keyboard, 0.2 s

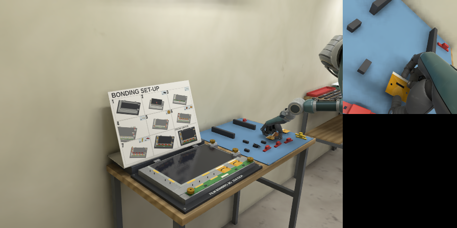R 527 559 1361, 0 100 -1, -67 0 74, 22, tips 16 20 106, 17 71 107, 6 43 73, -10 41 65, -21 39 59. Base. Camera 565, 0 30 95, 100 -1 0

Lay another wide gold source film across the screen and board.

> x3 thumb 0 1 0 index 0 -1 0 middle 0 0 -1 ring 0 0 -1 little 0 0 -1
